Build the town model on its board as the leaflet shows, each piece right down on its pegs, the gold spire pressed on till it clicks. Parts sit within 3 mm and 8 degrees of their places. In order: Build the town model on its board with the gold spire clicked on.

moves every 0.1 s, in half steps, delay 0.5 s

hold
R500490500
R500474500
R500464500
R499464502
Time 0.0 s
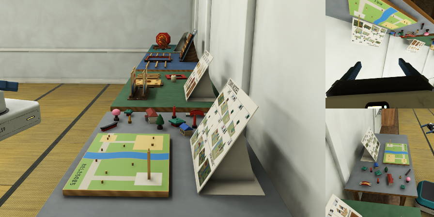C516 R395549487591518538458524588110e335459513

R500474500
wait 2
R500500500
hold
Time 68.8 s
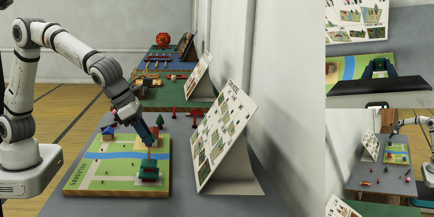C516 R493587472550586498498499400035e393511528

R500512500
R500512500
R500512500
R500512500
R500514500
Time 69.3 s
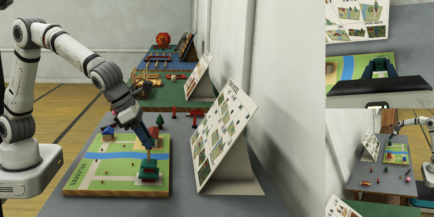C516 R493589472550586498498499400035e393511527

R502510501
R500510500
R500512500
R500512500
R500512500
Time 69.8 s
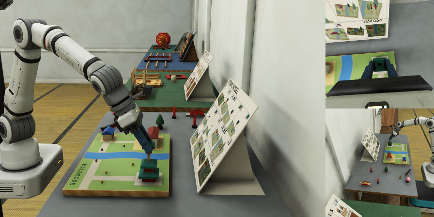C516 R493592472550586498498499400035e394512527

R500510500
R500510500
R500510500
R500512500
R500510500
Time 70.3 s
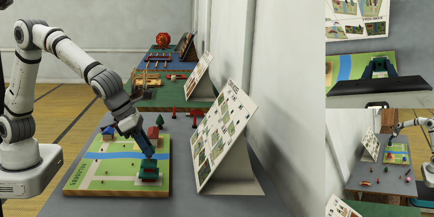C516 R493595472550586498498499400035e395512526

R500506500
hold
hold
R500502500500500500515
hold
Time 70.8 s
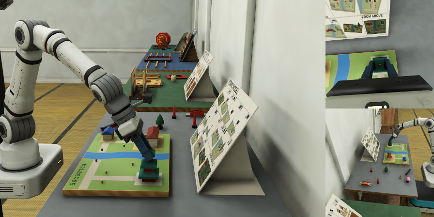C516 R493598472550586498498499400035e395513526

hold
hold
R500500500
hold
hold
hold
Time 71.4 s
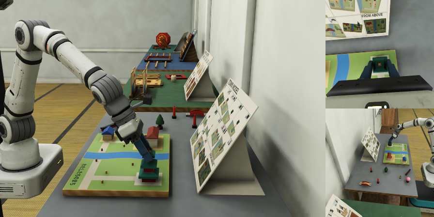C516 R493599472551586498498499400044e395513526

R499476502
R499450502
R497426510500498500500
R494424524500496500486
R491438550500492500500
R486462576500488500500
R481488597502484501500
R479504609500482500500
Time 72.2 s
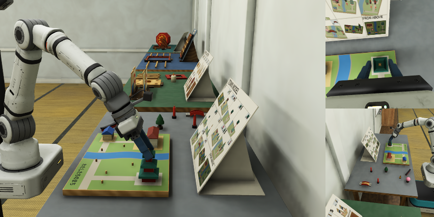C516 R493594472551586498498499400050e394512527

R478512616500480500500
R479514618500480500500
R478514616502482501500
R478514616502482501500
R478514616502480501500
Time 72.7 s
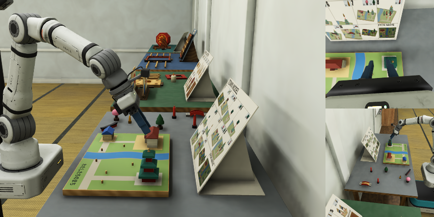C516 R490582489550586503507499400036e384506538

R477514617502480501500
R477512617500480500500
R475512616500480500500
R476512615502482501500
R478514616502482501500
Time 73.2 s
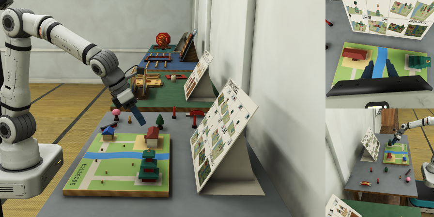C516 R484585519549586511524499403036e374503548

R478512616502480501500
R478514616500480500500
R478512616502482501500
R477512617502480501500
R477514617502480501500
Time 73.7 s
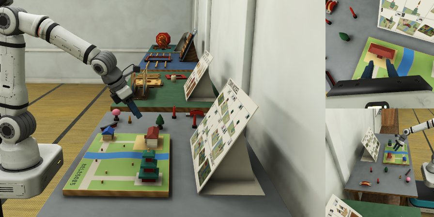C516 R478589549546587519539499408036e366502553

R477514617501480498500
R477514617502482501500
R478512616502482501500
R480514617502480501500
R479518614503480499500
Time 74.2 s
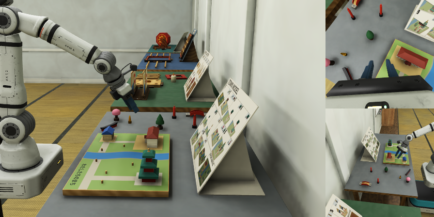C516 R472592575542587526553499415036e363502554

R482530595502484501500
R486540572502488501500
R493546542
R498542517
R501526503
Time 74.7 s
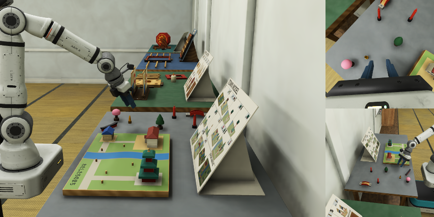C516 R465596608537587533567499426036e368502558

hold
hold
hold
R503516499
R504534497
